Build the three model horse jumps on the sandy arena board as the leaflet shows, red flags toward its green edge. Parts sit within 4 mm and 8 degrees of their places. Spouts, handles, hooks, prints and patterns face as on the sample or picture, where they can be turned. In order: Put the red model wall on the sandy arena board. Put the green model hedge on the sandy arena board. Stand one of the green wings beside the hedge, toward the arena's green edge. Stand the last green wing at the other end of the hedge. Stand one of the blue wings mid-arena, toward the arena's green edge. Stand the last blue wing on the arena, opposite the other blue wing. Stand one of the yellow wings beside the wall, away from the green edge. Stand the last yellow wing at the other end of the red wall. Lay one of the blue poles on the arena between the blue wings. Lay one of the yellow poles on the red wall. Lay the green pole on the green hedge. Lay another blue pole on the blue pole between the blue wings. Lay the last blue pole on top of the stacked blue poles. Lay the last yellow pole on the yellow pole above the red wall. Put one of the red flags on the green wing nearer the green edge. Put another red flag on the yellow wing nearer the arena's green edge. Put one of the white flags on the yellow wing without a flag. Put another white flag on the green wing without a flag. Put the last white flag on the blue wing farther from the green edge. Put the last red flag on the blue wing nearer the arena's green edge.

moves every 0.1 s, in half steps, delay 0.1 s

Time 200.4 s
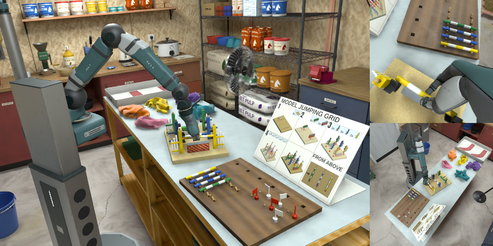C522 R505648568516580558512557419001t516535624i516557625m507544568e425530567

R498516507
R500512503
hold
hold
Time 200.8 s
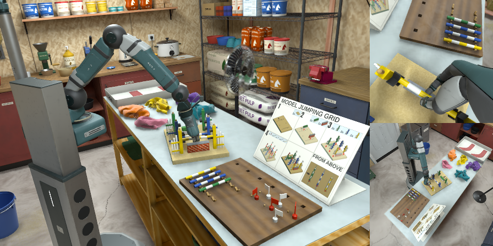C522 R504651570515580559513557419001t516535624i516557625m507544568e427531568

hold
Rt500502499i500498499
Rt500501500i500500501
Rt500498500i500502500
Rt500496500i500504500
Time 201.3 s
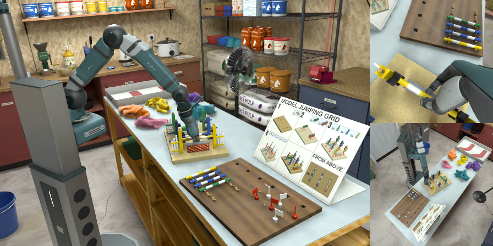C522 R504651570515580559513557419002t516534624i516558626m507544568e427531568

Rt500493500i499507499m500500502
Rt500495500m500499503
Rt499497500m500500505
Rm500499503
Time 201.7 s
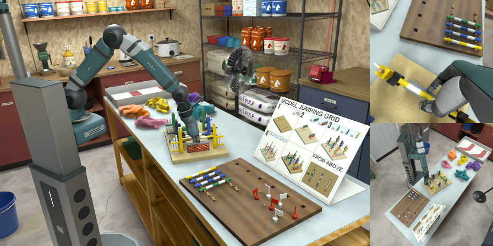C522 R504651570515580559513557419011t516528624i516565625m507543570e427531568

R502492490t500501500i499500500m500500502
R504476475499502499500t500501500i500499500m499500502
R509470451497500497500
R513480426495496494500
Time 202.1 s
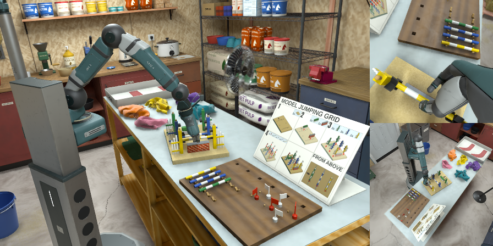C522 R505648567516580558513557419010t515529624i515565625m506543573e426530567

R518494402492490491500
R522500388489486491500
R522498379486486491500
R521500378485484489500
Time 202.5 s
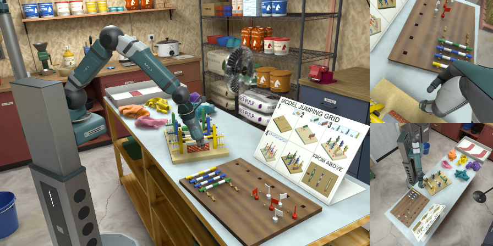C522 R509647546516582554522551417010t515529624i516565625m506543574e426531560

R521500378483484491500
R521500378482484492500
R521500378482482492500
R522500379480482494500
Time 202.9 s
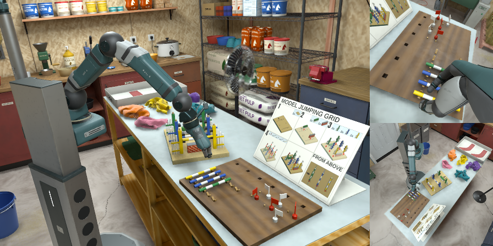C522 R514646520515587546535539415010t515529624i516565625m506543574e427536549

R520510386482482495500
R518528399483484496500
R513544426487490498500
R504554461493496498500
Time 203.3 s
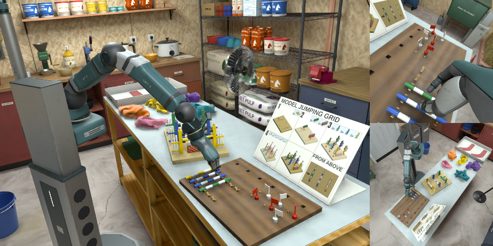C522 R518650497512592537546527416010t515529624i516565625m506543574e430545539

R501544486
R499522496
hold
hold
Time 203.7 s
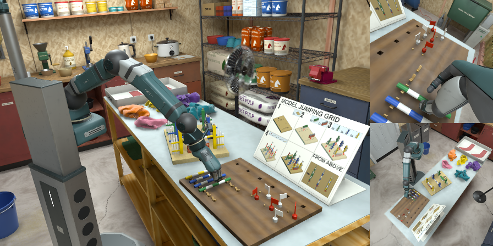C522 R518658494512593535548525416010t515529624i516565625m506543574e433552536

hold
R499516501
R499532501
R499538501
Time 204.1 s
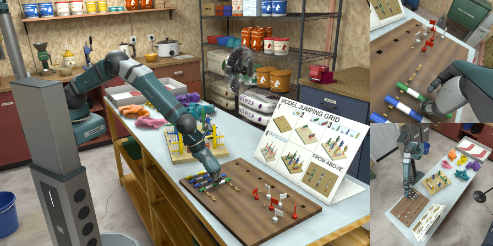C522 R518660494512593535547525416010t515529624i516565625m506543574e433552535

R500532500
R500520500
R500508500
hold
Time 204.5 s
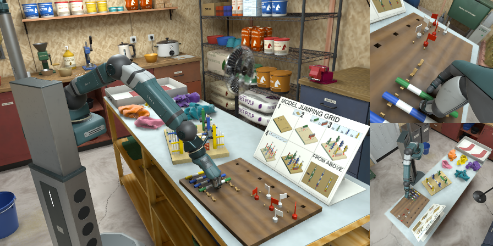C522 R518665494513593535547525416010t515529624i516564625m506543574e435556534

Rt500505500i500497500
hold
Ri500496500
Rt500504500i500496500
Rt499504500i500496500
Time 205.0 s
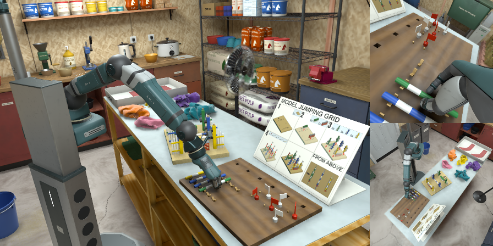C522 R518665494513593535547525416004t516533624i516562625m506543574e435556534

Rt499502500i500496500
Rt499499500i500495500
Rt500503499i500498499
R500500500t501506498i501496498m500500498
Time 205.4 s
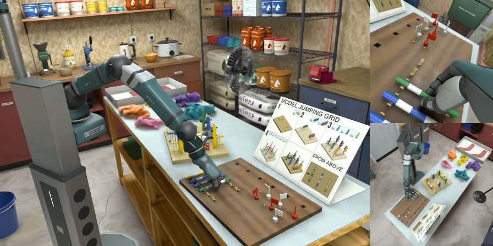C522 R518665494513593535547525416001t515534625i516558626m506543574e435556534

Rm501500497
Rt501507498
Rt500506499m500500497
Rm500500497
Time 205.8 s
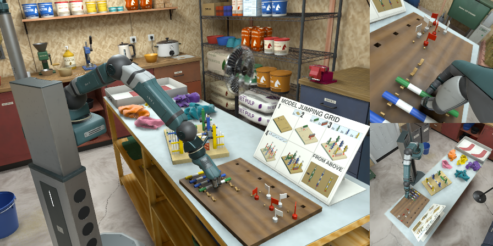C522 R518666494512593535547525416000t515536624i516558625m507543571e435556534

Rt500505499
hold
R500496500m500501498
R500480500
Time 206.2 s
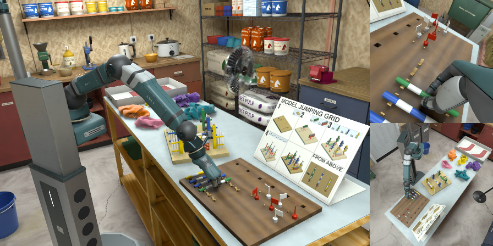C522 R518665494512593535547525416000t515536625i516558625m507543569e435556534

R499458501
R498436504
R498420510
R496402517
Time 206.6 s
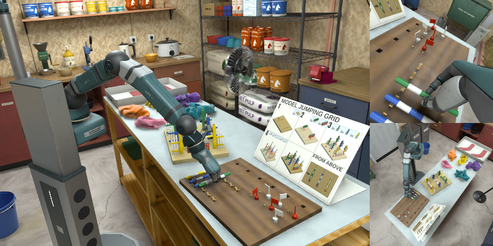C522 R518660494513593535547525416001t515536625i516558625m507544567e432551536

R496390528503502500500
R491402555507506499500
R485428584511510500500
R481462610514512501500
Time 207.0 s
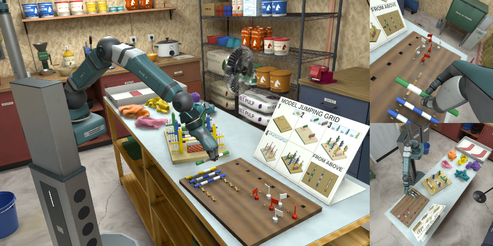C522 R517637501514592537546527415001t515536625i516558625m507544567e425538542

R478486621517514501500
R478500624518516502500
R479502625518514502500
R478502626517514504500
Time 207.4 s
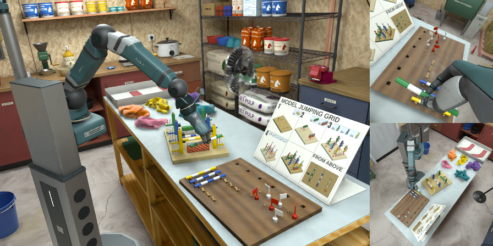C522 R512632525518587545537536415001t515536625i516558625m507544567e420528553

R478502626517512504500
R478502626515510505500
R479502628515510505500
R479500628514510506500
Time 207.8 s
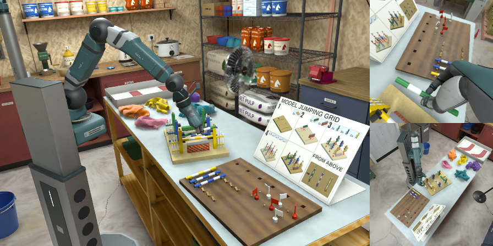C522 R507632551521582553529547416001t515536625i516558625m507544567e416523563

R479500628514510506500
R479500628512508508500
R479502628512508508500
R479502628510508507500
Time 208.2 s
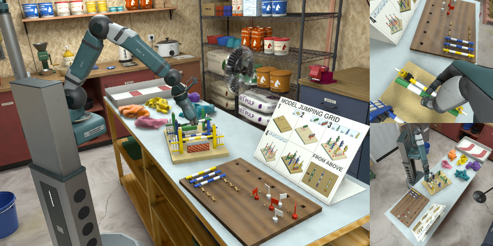C522 R503632577522578559520556419001t515536625i516558625m507544567e413520572

R479500628510506507500
R479504628508506509500t501505498
R479514622508506509500
R483542600505504506500
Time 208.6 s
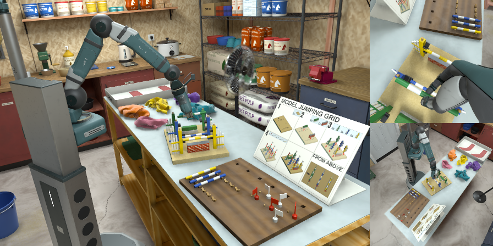C522 R498632603521574563513562423000t515536624i516559625m507544567e412520581

R487568572504502504500
R493572542
R496558520
R497534506500500500500
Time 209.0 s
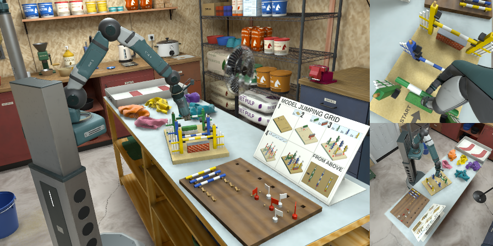C522 R495644619520573565508565424000t515536624i516559625m507544567e418525589

R499512501
hold
hold
R499500514500498500500
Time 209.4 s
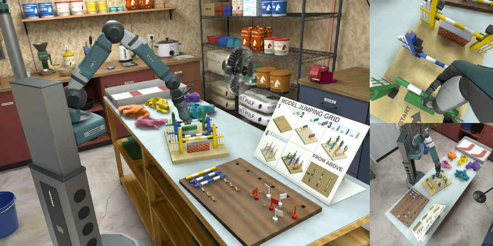C522 R495648620520573565508565424000t515536624i516559625m507544567e421528590

R496502528500496503500
R496506534500496503500
R496508528500496500500
R496512517500496500500
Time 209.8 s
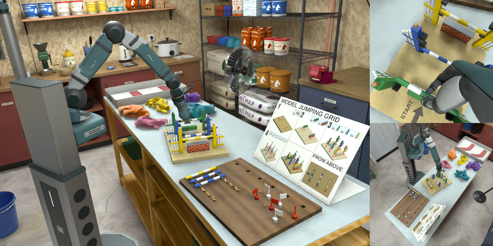C522 R495649624517574565509565424000t515536624i516559625m507544567e421528592

R498516507
R499512501
R500504500
hold
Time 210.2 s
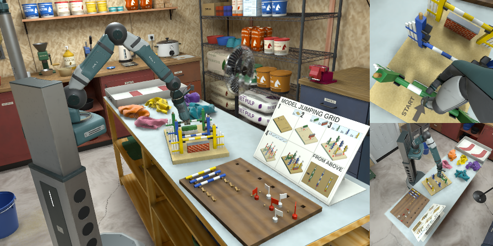C522 R494652627516574566510565425000t515536624i516559625m507544567e422530593

hold
Rt501503499i500497499
Rt500501500i500499500
Rt500499500i500501500
Rt500497500i500503500
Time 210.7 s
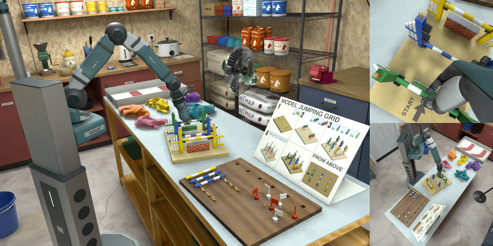C522 R494651627516574566510565425001t515536624i516559625m507544567e422530593

Rt500495500i500505500
hold
Rt500496500m500500502
Rt500497500
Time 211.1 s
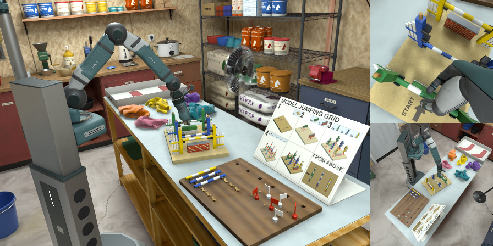C522 R494651627516574566510565425007t515532624i516563625m507544567e422530593

R500496497i499501500m500501503
R502480487500502500500m500500502
R504462472500504500500m500500502
R508456447499502496500m500500502
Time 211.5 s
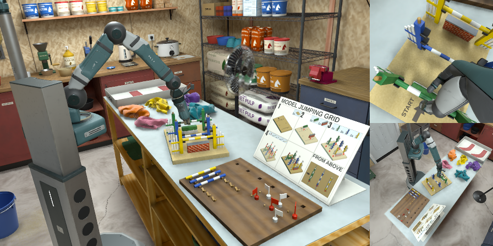C522 R494649625517574565510565424011t515529624i515565625m507545570e422529593

R512462424497498494500m500500502
R515478402496494493500m500500502
R519492385493494493500
R519498376492492491500m499500502
